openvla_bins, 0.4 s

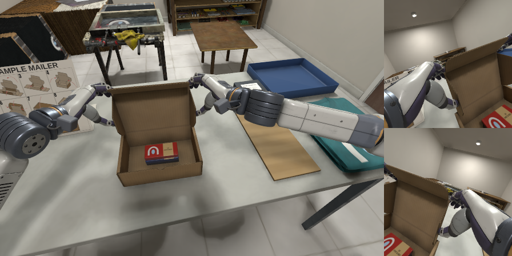R 4 -87 568, -58 28 76, -27 -95 15, 74, tips 13 3 124, 21 91 126, 4 92 125, -13 91 121, -28 92 108. L -227 -58 540, 44 16 88, 1 98 -19, 73, tips 14 -3 125, 21 -90 125, 4 -91 125, -13 -91 121, -28 -93 108. Base. Head -12 46. Camera 552, 0 -69 -72

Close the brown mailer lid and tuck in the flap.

119 134 126 126 90 127 38 129 155 122 128 112 127 128 119 127 128 126 128 128 126 129 138 132 129 137 165 129 171 127 126 128 128 131 128 128 131 128 128 131 128 128 131 129 128 128 128 128 128
